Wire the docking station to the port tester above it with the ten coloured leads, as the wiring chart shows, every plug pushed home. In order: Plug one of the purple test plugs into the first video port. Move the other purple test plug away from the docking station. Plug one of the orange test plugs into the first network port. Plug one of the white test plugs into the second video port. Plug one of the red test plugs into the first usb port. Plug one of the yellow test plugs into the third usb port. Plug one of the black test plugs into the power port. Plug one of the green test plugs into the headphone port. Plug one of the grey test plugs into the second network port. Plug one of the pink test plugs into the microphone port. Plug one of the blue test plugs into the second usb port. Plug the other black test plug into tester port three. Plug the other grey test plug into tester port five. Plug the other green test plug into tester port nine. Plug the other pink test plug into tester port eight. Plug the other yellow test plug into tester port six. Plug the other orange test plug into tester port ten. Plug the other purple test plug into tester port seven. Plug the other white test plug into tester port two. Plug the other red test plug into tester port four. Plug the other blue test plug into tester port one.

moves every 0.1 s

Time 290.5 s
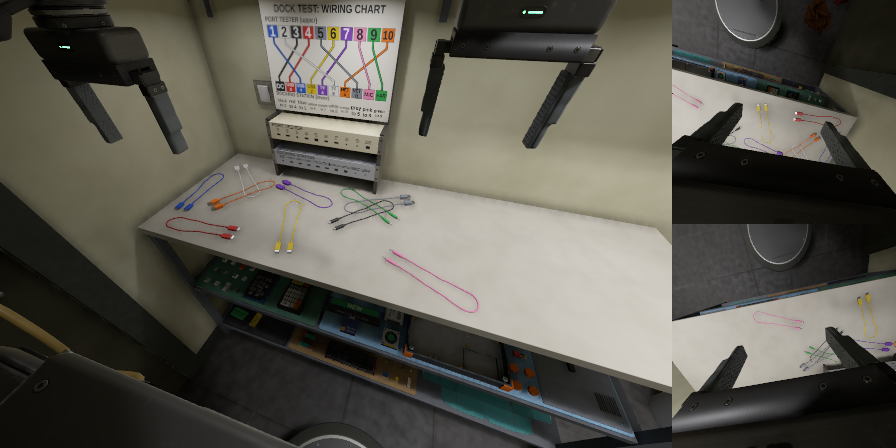C543 R542530321500600500404500529110e568470260 L432537332500600500404500529110e395472278

hold
R500498500 L500498500
R500492500e500492500 L500492500e500492500
R500484500e501484500 L500484500e499484500
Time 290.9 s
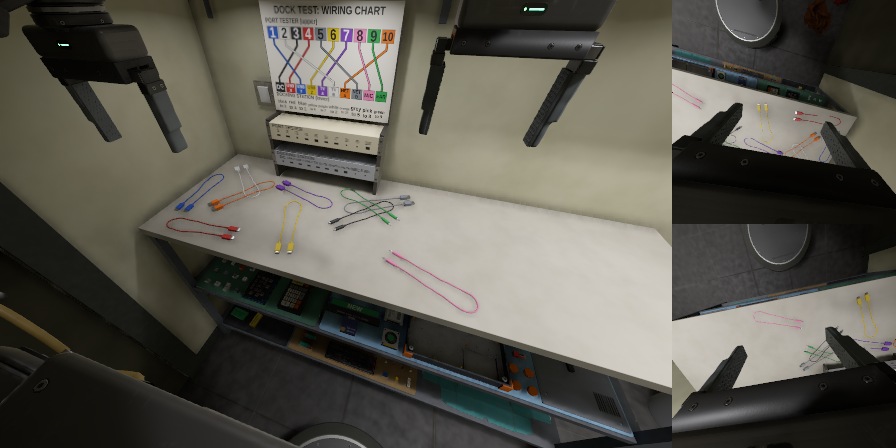C543 R542529321500600500404500529110e567471260 L432537332500600500404500529110e396473278

R500477499e500478500 L500477499e500478500
R500473499e495477498 L500473499e504476498
R500474499e495477498 L500474500e503476498
R500476500e498478499 L500477500e502477499
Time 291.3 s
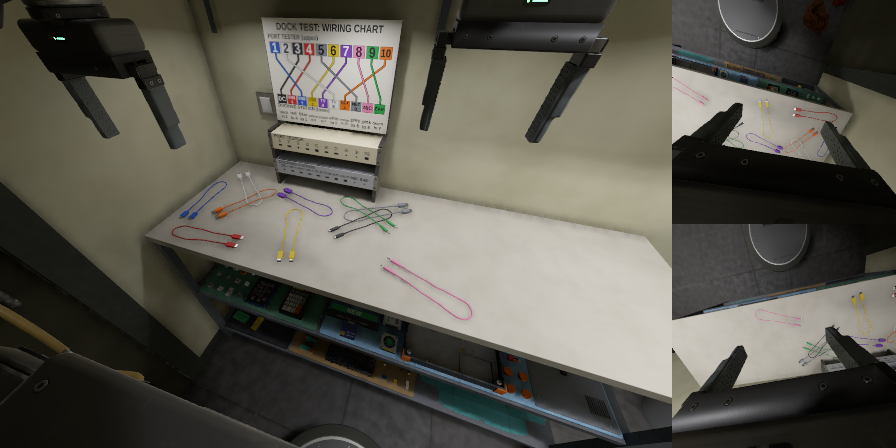C543 R542528321500600500404500529110e566470259 L432535332500600500404500529110e397472278

R501479500e501478500 L500479500e499479501
R501479501e501479500 L501479500e499479501
R500478500e500478500 L501478500e500478500
R500478500e500478501 L500478499e500478500
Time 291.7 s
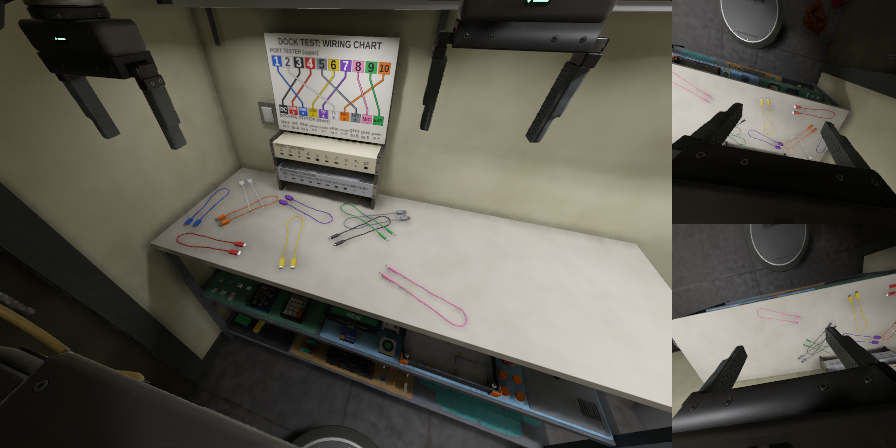C543 R542528321500600500404500529110e566470259 L432535332500600500404500529110e397472277

R500480499e502479501 L500479499e499479500
R500484500e506481502 L500484500e496482502
R500490500e506486502 L500491500e496487503
hold
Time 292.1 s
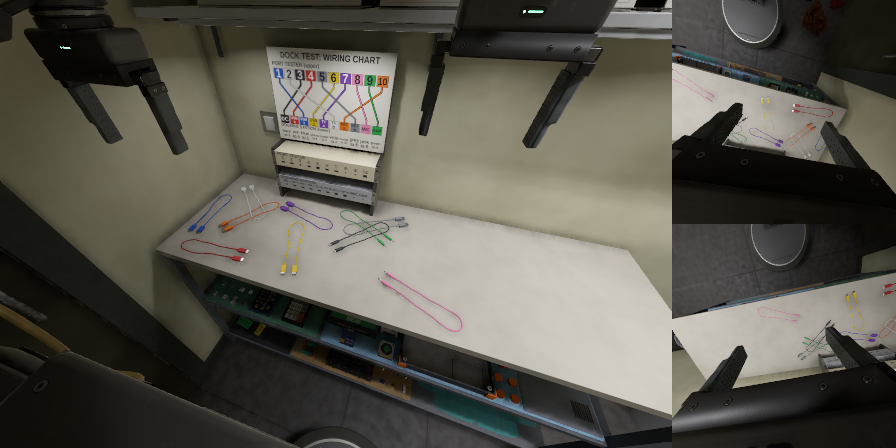C543 R542530321500600500404500529110e568470260 L432538332500600500404500529110e395472278

hold
hold
hold
hold
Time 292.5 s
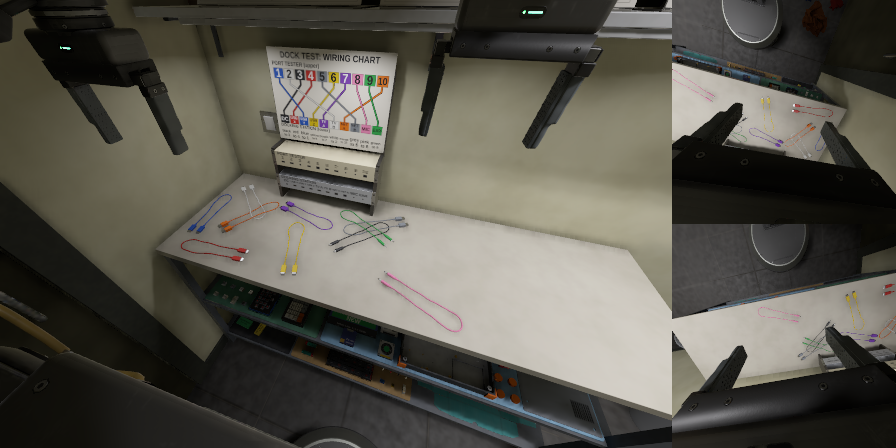C543 R542530321500600500404500529110e568470260 L432537332500600500404500529110e395472278

L500499500 B500500504
B500500513
B500500526
R498500500 B500500539
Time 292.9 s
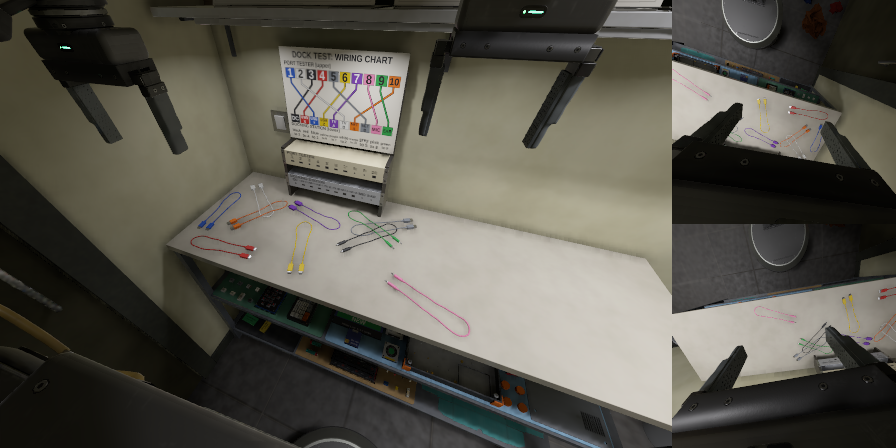C543 R542530321499600500404499529110e568470259 L431537332500600500404500529110e396472280

L497500499 B500500550
B500500559
R498499500 B500500567
B500500572
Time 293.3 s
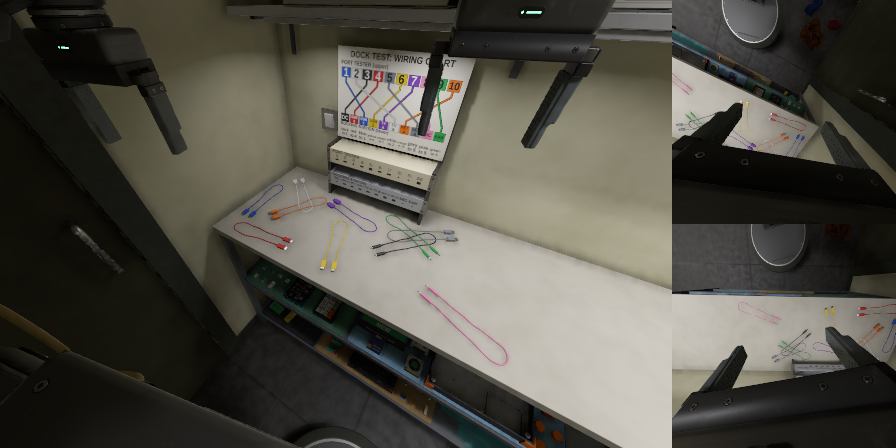C543 R542530321499600500404500529110e569470258 L431537332500600500404500529110e397472281

L500499499 B500500575
B500500576
R500500499 B500500574
L500500499 B500500570
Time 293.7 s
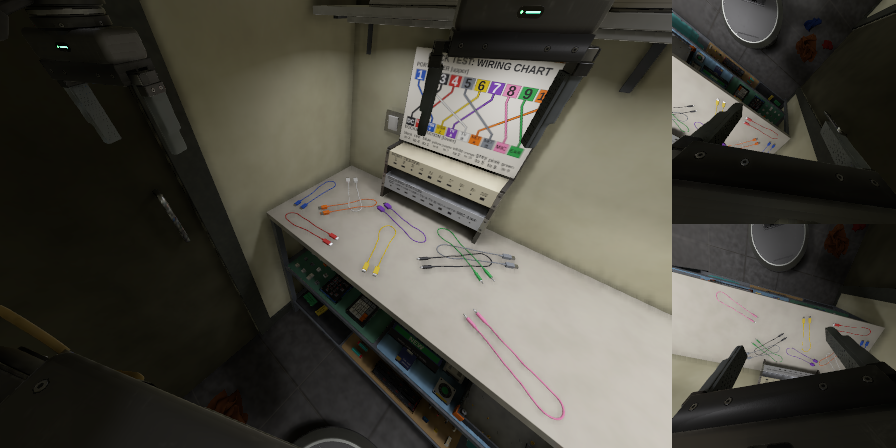C543 R542530321500600500404500529110e569470258 L431537332500600500404500529110e397472280

B500500564
B500500556
B500500546
L502499500 B500500533
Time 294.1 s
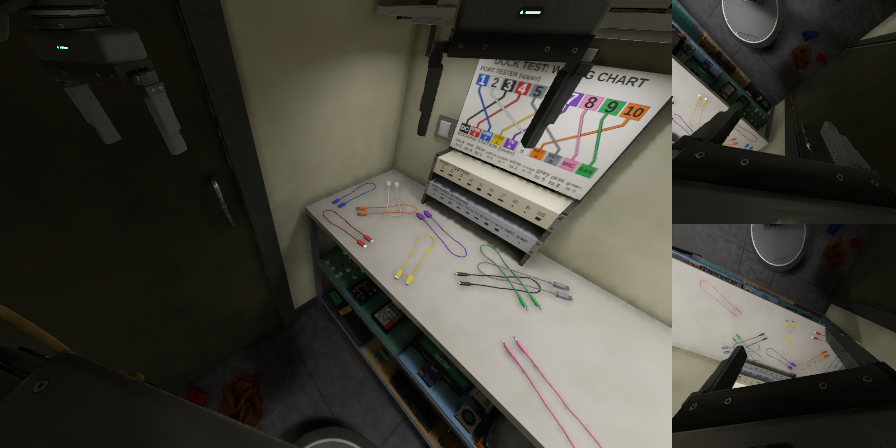C543 R542530321500600500404500529110e568470259 L431537332500600500404500529110e396472279

R502500500 B500500521
R503500500
R503500499 L503500501 B508500501
B522500499
